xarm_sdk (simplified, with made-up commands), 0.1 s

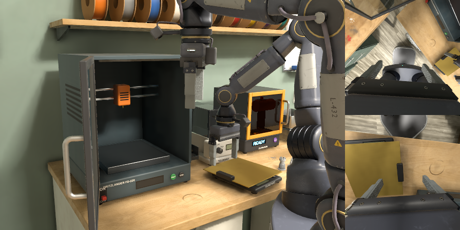R 322 -308 104, 0 3 -100, 57 82 2, 110. L 372 60 371, 0 0 -100, 0 -100 0, 110. Camera 263 754 480, 22 -95 -21, -97 -23 0
right.set_servo_cartesian([322.0, -308.4, 104.2, 178.7, -1.0, 145.6])
right.set_gripper_position(850)
left.set_servo_cartesian([372.2, 60.4, 370.7, -180.0, 0.1, 0.0])
left.set_gripper_position(850)

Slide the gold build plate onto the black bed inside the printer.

right.set_servo_cartesian([316.7, -308.0, 96.5, 179.4, -0.4, 144.6])
left.set_servo_cartesian([372.3, 60.5, 370.6, -180.0, 0.1, 0.0])
